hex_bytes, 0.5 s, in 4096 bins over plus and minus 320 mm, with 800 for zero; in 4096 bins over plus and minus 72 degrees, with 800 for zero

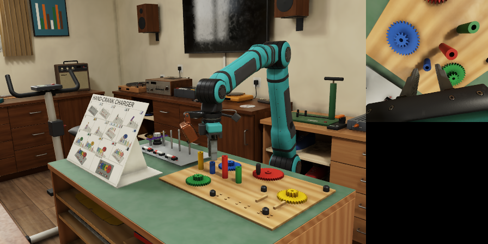R 88 371 1128, 0 100 0, 12 0 -99, 36. Camera 446, -1 22 98, 100 4 0

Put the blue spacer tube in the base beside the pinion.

8018028B3800800800AB1
